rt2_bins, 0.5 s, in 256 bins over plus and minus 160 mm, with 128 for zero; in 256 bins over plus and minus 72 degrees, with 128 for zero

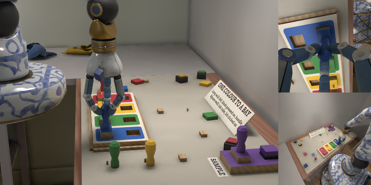R 338 -208 107, 0 0 -100, -76 64 0, 19, tips 0 -17 146, 15 9 146, -16 9 146. Base. Camera 296 -1231 507, 12 94 -33, 99 -12 0

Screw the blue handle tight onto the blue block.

0 128 127 124 128 128 105 248 128 127 128 127 128 128 128 128 129 128 128 128
